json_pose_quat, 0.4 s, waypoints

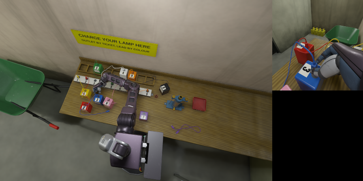R 392 -420 147, -3 64 -77, 100 5 0, 4, tips 14 28 104, 13 50 105, 5 38 53, -9 36 47, -18 35 43. Base. Camera -21 -8 1387, 6 -37 -93, -99 -13 -1
{"arm": {"position": [0.392, -0.420, 0.147], "rotation": [0.248, -0.649, -0.680, -0.235], "gripper": 0.004, "thumb": [0.014, 0.028, 0.104], "index": [0.013, 0.050, 0.105], "middle": [0.005, 0.038, 0.053], "ring": [-0.009, 0.036, 0.047], "little": [-0.018, 0.035, 0.043]}, "base": [0.000, 0.000, 0.000]}

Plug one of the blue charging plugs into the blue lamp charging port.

{"arm": {"position": [0.392, -0.421, 0.138], "rotation": [0.237, -0.646, -0.684, -0.243], "gripper": 0.000, "thumb": [0.016, 0.047, 0.097], "index": [0.017, 0.031, 0.097], "middle": [0.005, 0.037, 0.054], "ring": [-0.009, 0.036, 0.048], "little": [-0.018, 0.034, 0.043]}}
